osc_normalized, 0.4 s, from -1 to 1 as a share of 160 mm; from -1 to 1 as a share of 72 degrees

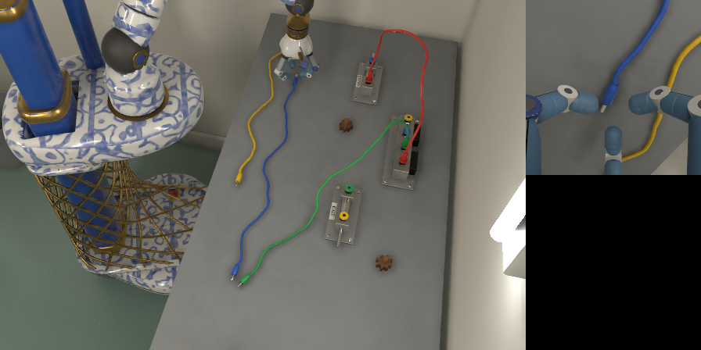R 495 98 36, -1 -1 -100, -89 45 0, 33, tips 0 -24 133, 21 12 133, -21 12 132. Base. Camera 250 -1044 1174, 8 57 -82, 99 -13 0

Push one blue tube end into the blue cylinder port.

[-0.003, -0.008, -0.046, 0.000, 0.000, 0.000, 0.53, 0.000, 0.000, 0.000, 0.000, 0.000, 0.000, 0.000, 0.000, 0.000, 0.000, 0.000, 0.000]
